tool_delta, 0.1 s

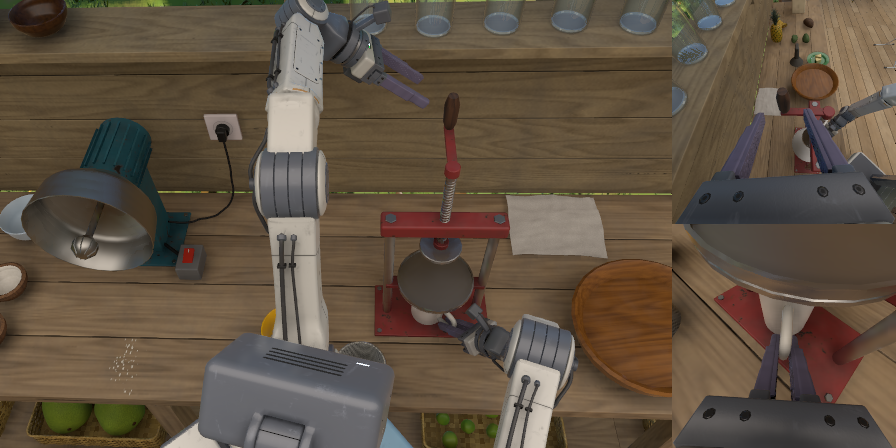R 200 1253 664, -46 64 61, 80 0 60, 12. L 110 679 813, 77 64 5, 6 0 -100, 54. Camera 1292, -4 79 61, 100 5 0

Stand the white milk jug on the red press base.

R500500500500500500523 L500500500
